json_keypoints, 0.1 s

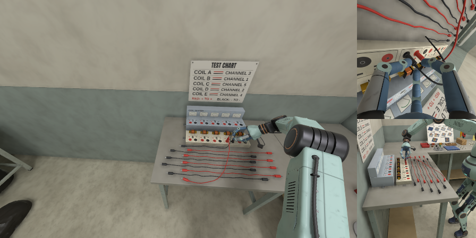R 594 -133 76, 13 72 -68, 12 67 73, 23, tips 0 -20 146, 17 10 146, -17 9 146. Base. Camera 56 215 691, 75 5 -66, 6 -100 0
{"arm": {"points": [578.2, -219.8, 157.5, 591.5, -147.9, 60.0, 596.6, -119.0, 91.5], "thumb": [0.0, -19.9, 146.3], "index": [16.7, 10.4, 146.1], "middle": [-16.6, 9.3, 146.4]}, "base": [0.0, 0.0, 0.000]}

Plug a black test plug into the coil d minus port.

{"arm": {"points": [578.2, -219.8, 154.5, 592.4, -143.2, 62.1, 595.8, -123.7, 83.3], "thumb": [0.0, -12.9, 143.3], "index": [8.7, 5.4, 142.1], "middle": [-7.6, 4.3, 142.4]}, "base": [-0.1, 0.0, 0.000]}
